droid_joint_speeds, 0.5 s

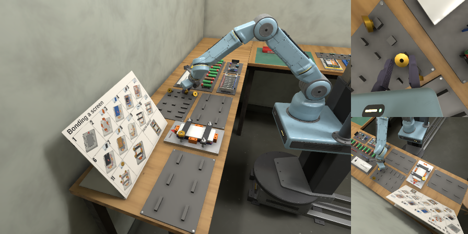R joints 0 43 3 89 -48 38 -120, 702 -43 31, 36 -30 -88, -63 -78 0, 35. Torso joints 426. Base. Camera 582 1012 619, 15 -79 -60, -99 -17 -3

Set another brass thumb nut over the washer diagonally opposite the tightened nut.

[0.00, 0.01, 0.00, -0.01, 0.00, 0.00, 0.00, 0.67, 0.000, 0.000, 0.000, 0.000]
